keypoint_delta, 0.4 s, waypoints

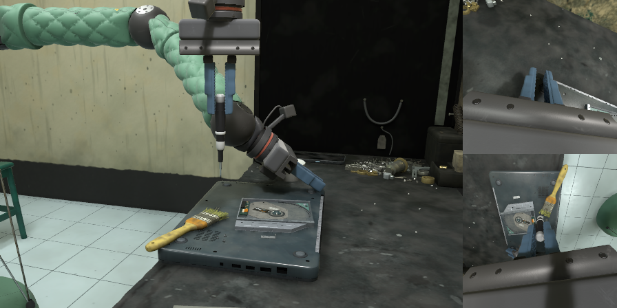R -16 75 607, 0 100 0, -100 0 1, 14. L 174 254 793, 82 57 -2, -2 0 -100, 15. Camera 292, 0 24 97, 100 0 0

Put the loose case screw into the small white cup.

R500501499486499500514499500 L500498499500501500500501500
